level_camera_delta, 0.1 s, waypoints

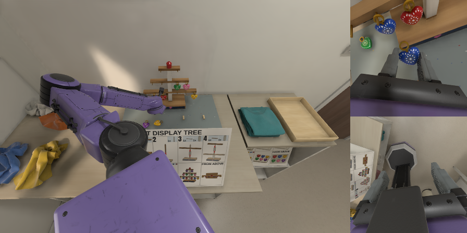R 378 317 -44, 0 100 0, 54 0 -84, 94. L -104 629 575, -4 77 64, 86 34 -37, 40. Base. Head 57 52. Camera 709, 0 78 62, 100 0 0

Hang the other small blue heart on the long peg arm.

R500500500 L602489516548504505497 B500500500 E499500
